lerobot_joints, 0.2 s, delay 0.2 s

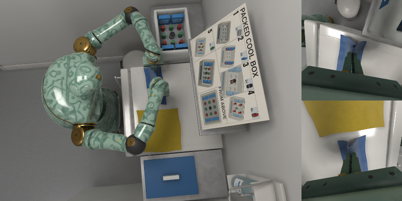R joints 138 16 -105 92 -93 101 -55, 523 -37 100, 0 0 -100, -100 -8 0, 4. L joints 118 35 -78 106 -125 132 120, 505 140 100, -1 0 -100, 100 8 -1, 4. Torso joints 155. Base. Camera 470 -306 1277, 1 21 -98, 100 -5 0
{"right_j1.pos": 137.8, "right_j2.pos": 15.9, "right_j3.pos": -104.9, "right_j4.pos": 92.0, "right_j5.pos": -93.3, "right_j6.pos": 100.9, "right_j7.pos": -55.1, "right_grip.pos": 4, "left_j1.pos": 117.5, "left_j2.pos": 35.0, "left_j3.pos": -78.0, "left_j4.pos": 105.9, "left_j5.pos": -125.5, "left_j6.pos": 131.8, "left_j7.pos": 119.8, "left_grip.pos": 4, "t1.pos": 155.3, "forward.pos": 0.0, "left.pos": 0.0, "turn_left.pos": 0.0}

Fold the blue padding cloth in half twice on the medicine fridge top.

{"right_j1.pos": 139.6, "right_j2.pos": 11.8, "right_j3.pos": -106.9, "right_j4.pos": 79.3, "right_j5.pos": -92.5, "right_j6.pos": 106.0, "right_j7.pos": -64.6, "right_grip.pos": 2, "left_j1.pos": 122.9, "left_j2.pos": 30.6, "left_j3.pos": -82.1, "left_j4.pos": 92.0, "left_j5.pos": -124.8, "left_j6.pos": 132.5, "left_j7.pos": 108.4, "left_grip.pos": 0, "t1.pos": 155.2, "forward.pos": 0.0, "left.pos": 0.0, "turn_left.pos": 0.0}
